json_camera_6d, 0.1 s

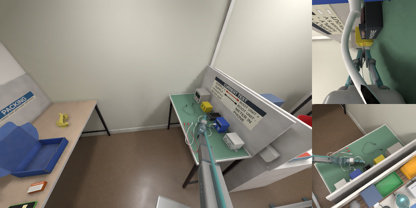R 539 142 1148, 47 -56 69, 0 78 63, 7. Base. Camera 877, 0 -78 -63
{"arm": {"position": [0.539, 0.142, 1.148], "rotation": [0.883, 0.300, -0.362, -0.005, 0.776, 0.631], "gripper": 0.007}, "base": [0.000, 0.000, 0.000]}

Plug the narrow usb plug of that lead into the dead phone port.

{"arm": {"position": [0.541, 0.142, 1.148], "rotation": [0.883, 0.298, -0.363, -0.003, 0.777, 0.629], "gripper": 0.000}, "base": [0.000, 0.000, 0.000]}
